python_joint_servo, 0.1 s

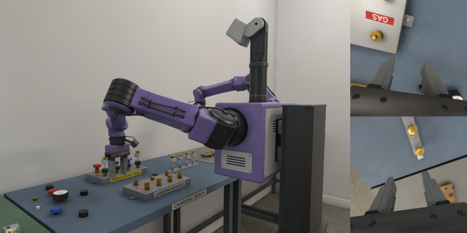R joints 142 34 20 72 113 93 -102, 577 -385 238, 0 0 -100, 98 -18 0, 50. L joints 120 45 48 95 -45 -83 65, 537 258 99, 0 -1 -100, -6 100 -1, 50. Torso joints 754. Base. Camera -340 908 405, 65 -75 -6, -76 -65 0
right.servo_j([2.472, 0.587, 0.343, 1.253, 1.976, 1.620, -1.779])
right.gripper.move(0.050)
left.servo_j([2.099, 0.779, 0.834, 1.651, -0.788, -1.443, 1.141])
left.gripper.move(0.050)
torso.move(0.754)
base.move(0.000, 0.000, 0.000)

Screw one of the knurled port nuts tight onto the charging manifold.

right.servo_j([2.470, 0.586, 0.343, 1.250, 1.977, 1.623, -1.781])
left.servo_j([1.970, 0.716, 0.873, 1.372, -0.752, -1.458, 0.962])
